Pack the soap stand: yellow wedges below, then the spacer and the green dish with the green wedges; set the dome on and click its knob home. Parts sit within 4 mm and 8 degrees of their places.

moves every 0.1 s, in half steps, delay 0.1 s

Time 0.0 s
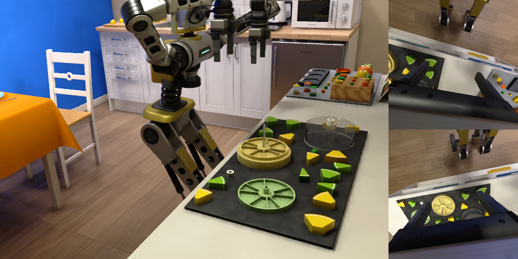C522 R522572575500600500543500590110e454533559 L560589633500600500543500590110e582546701

hold
R500494500 L500494500
R500482500e500482500 L500482500e500482500
R500464500e500464500 L500464500e500464500
R500452500e501454502 L500452500e500454500
R500450500e501454502 L500450500e499454498
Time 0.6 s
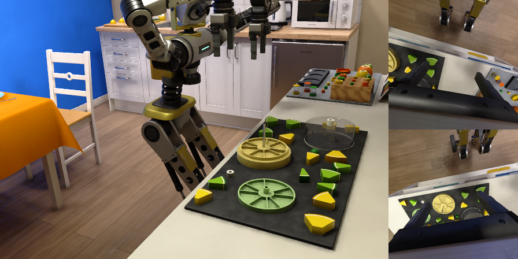C522 R522565575500600500543500590110e454526559 L560582633500600500543500590110e581540701

R500452500e501456502 L500452500e499454498
R500456500e500458500 L500456500e500458500
R500466500e499462498 L500466500e503462500
R500484500e498474497 L500484500e503474500
hold
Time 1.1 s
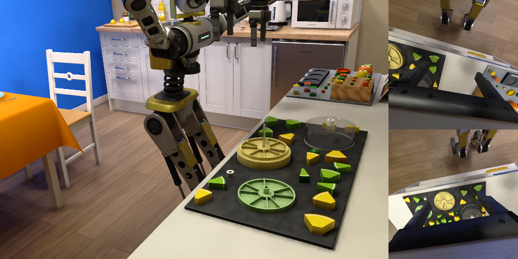C522 R522555575500600500543500590110e454516559 L560572633500600500543500590110e581529701

hold
hold
hold
hold
B500500497
B500500491
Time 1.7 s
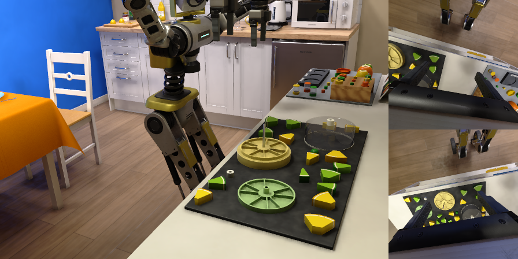C522 R522555575500600500544500590110e453516559 L560572633500600500543500590110e582529701

B500500483
B500500475
B500500468
B500500461
R499500498 L499498498 B500500454
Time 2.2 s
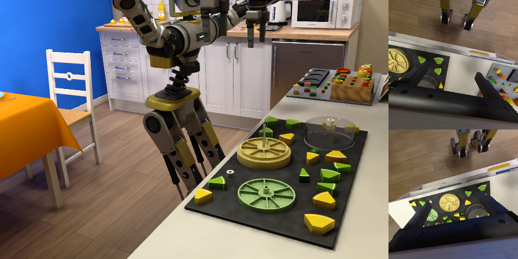C522 R512555572500600500552500585110e442516562 L556572625500600500552500585110e584529691

B500500447
B500500441
R498498501 B500500436
B500500431
B500500427
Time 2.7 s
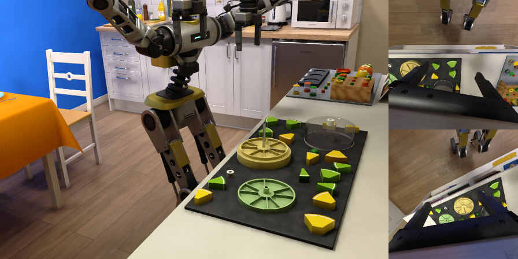C522 R490555567500600500570500571110e420516574 L545572610500600500570500571110e587529667

B500500423
B500500420
B500500418
B500500417
B500500416
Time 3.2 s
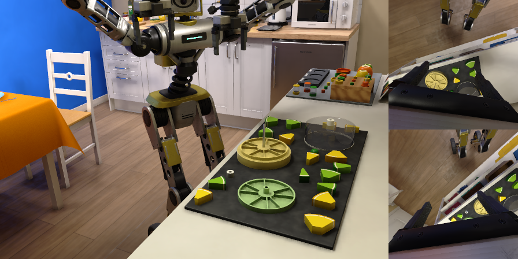C522 R459555569500600500588500547110e394516597 L525572594500600500588500547110e582529636

B500500416
B500500416
B500500418
B500500420
R500500500 B500500423
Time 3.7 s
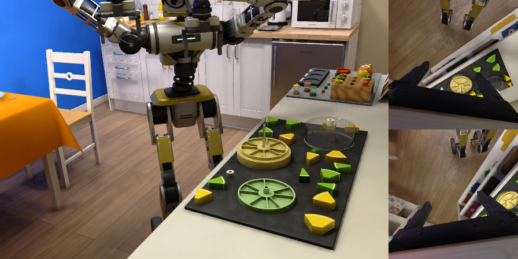C522 R430555581500600500598500518110e377516627 L500572584500600500598500518110e567529607

B500500426
B500500431
B500500436
B500500441
B500500446
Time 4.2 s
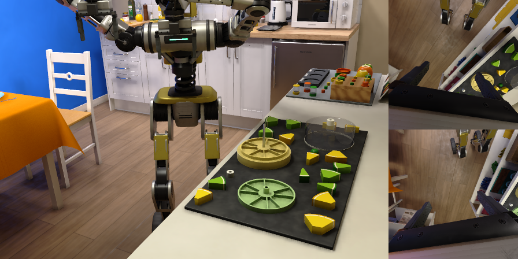C522 R410555597500600500600500492110e370516655 L478572582500600500600500493110e549529587

B500500453
B500500460
B500500467
R502500499 B500500474
B500500482
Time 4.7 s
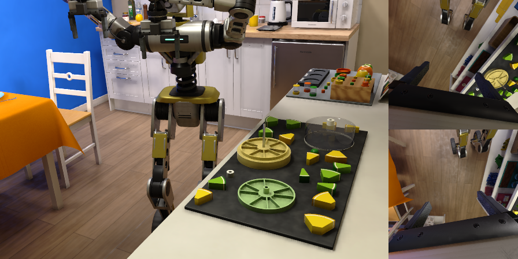C522 R401555608500600500598500478110e369516671 L466572584500600500598500478110e537529578

B500500489
R502500499 L502502499 B501500496
B508500500
L502500499 B518500501
B529500500
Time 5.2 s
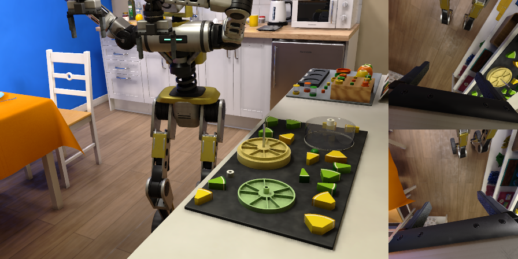C522 R399555606500600499597500476110e369516670 L464572581500600500597500477110e535529574

B538500500
B546500500
B554500500
B560500500
B564500501
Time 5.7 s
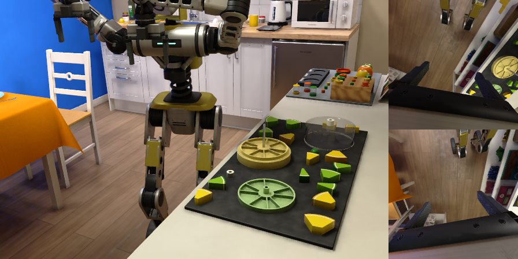C522 R393555581500600500597500476110e363516644 L458572556500600500597500477110e529529549

B567500501
B568500500
B568500500
B566500500
B562500501
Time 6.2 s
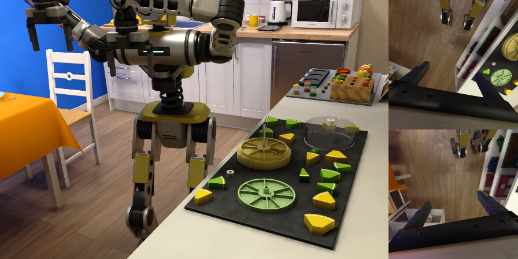C522 R384555545500600500597500477110e354516609 L449572520500600500597500477110e520529514

B556500500
B549500500
B541500500
B532500501
B522500500
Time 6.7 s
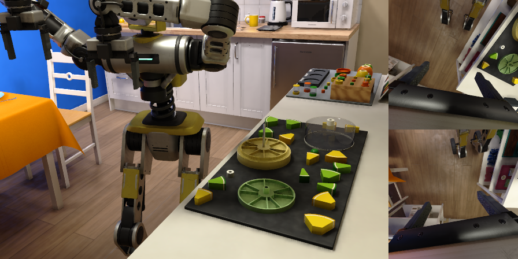C522 R379555520500600500597500477110e348516584 L443572495500600500597500477110e514529489

B511500500
B503500502
B500500508
B499500517
B500500527
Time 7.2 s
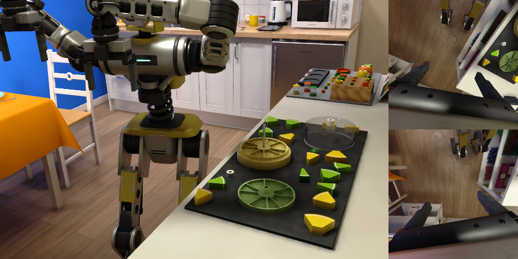C522 R379555516500600500598500479110e347516579 L445572493500600500598500479110e516529488

B501500536
R502500499 B501500544
L502500499 B500500551
B500500558
B500500564
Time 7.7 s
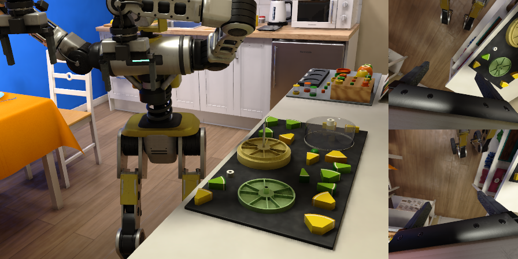C522 R391555503500600500600500496110e349516559 L460572491500600500600500497110e530529499

B500500570
R502500499 B500500575
L501500502 B500500578
B500500580
B500500582
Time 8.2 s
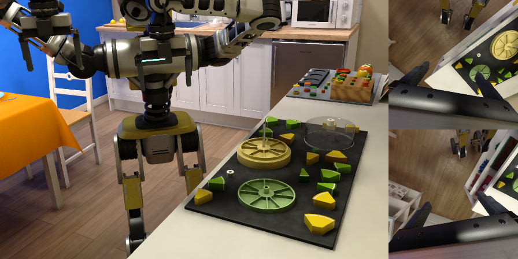C522 R415555487500600500597500524110e358515529 L484572495500600500597500525110e550529522

L500500500 B500500583
B500500582
B500500579
B500500577
B500500573
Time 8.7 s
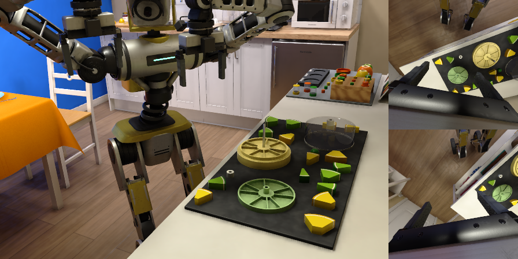C522 R444555477500600500585500552110e377515501 L507572506500600500585500552110e562529551

B500500569
B500500563
B500500556
R499500498 B500500549
L499500498 B500500541
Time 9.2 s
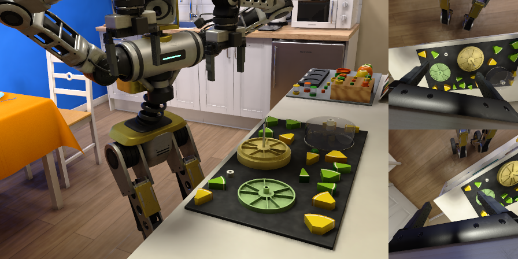C522 R467555476500600500571500570110e397515484 L522572518500600500571500570110e565529575

B500500533
R498500501 B500500524
B500500515
R497500500 L499500498 B500500506
hold
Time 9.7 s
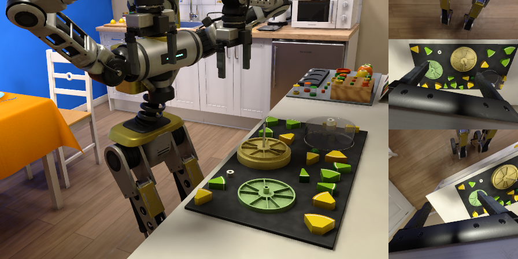C522 R475555477500600500565500576110e404516479 L527572523500600500565500576110e565529583

hold
hold
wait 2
R496500495500502500500
R491500489500506497500
R485502481499510496500e480512500
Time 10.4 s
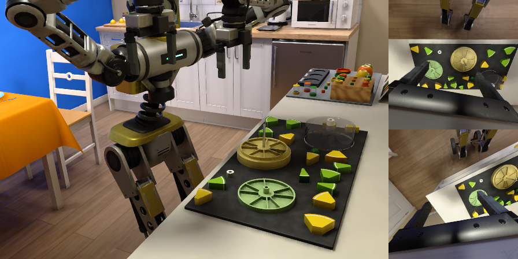C522 R474555476500600500566500575110e403517479 L526572523500600500565500576110e565529583

R478504474501512494500e472516504
R471506466501514494500e467522503
R466510463502518493500e462530499
R462516461504520492500e459536499
R460522458505520491500e458544498
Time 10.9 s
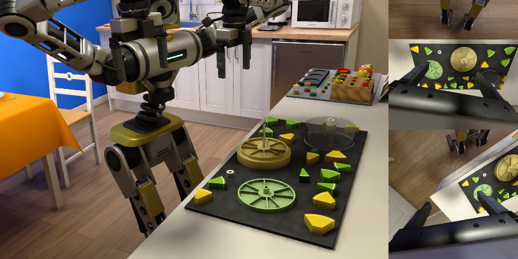C522 R467557468507600501576494565110e394524479 L526572523500600500565500576110e565529583

R460528458505520491500e458552495
R461536459508520491500e461558492
R466544463510520490500e465564491
R473552465511516491500e472570486
R484560472512512493500e481574482
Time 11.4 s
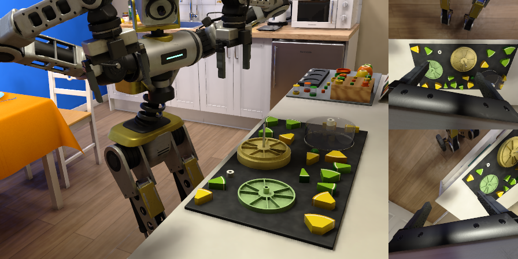C522 R457567457517598507585482549110e384541477 L526572523500600500565500576110e565529583

R496564478512508493500
R509568485512504496500e503572475
R521568491512500496500e517570469
R533566500510496497500e524570466
R544560504507492499500e537568463
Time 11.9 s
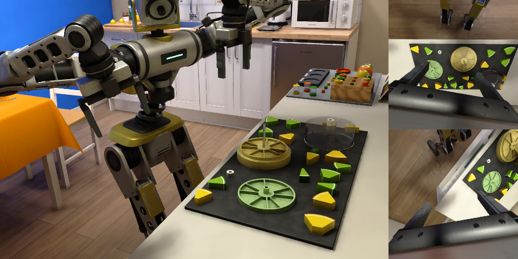C522 R459584453523596518586472543110e385560469 L526572523500600500565500576110e565529583

R553556510505488504500e549556462 Le500498500
R559550515501486504500e555542463
R566542520496482505500e560532463
R566536522495480506500e563522467
R560526522491482507500e565508470
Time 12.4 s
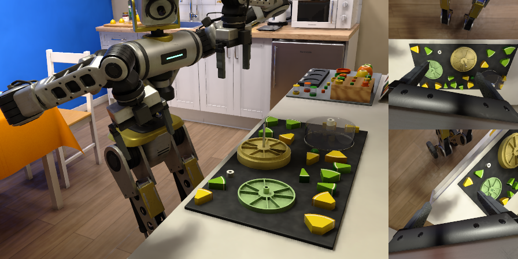C522 R474598457517596522581474553110e401571460 L526572523500600500565500576110e565529583

R556520523489482509500e563504474
R552516521486482508500e561498478
R546512517486482508500e556488481
R538508513485484507500e550486486
R533504510485488507500e547484489
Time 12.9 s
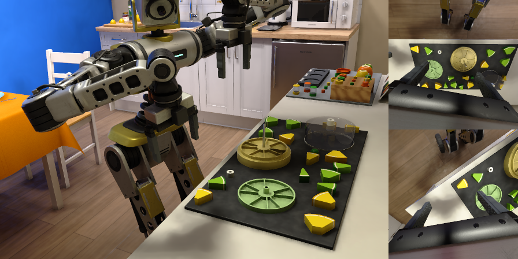C522 R488602462506599512572487568110e417570454 L526572523500600500565500576110e565529583

R527502509486490505500e539484492
R522500506488492504500e531482494
R516500505491492505500e522484496
R511500504492494503500
hold
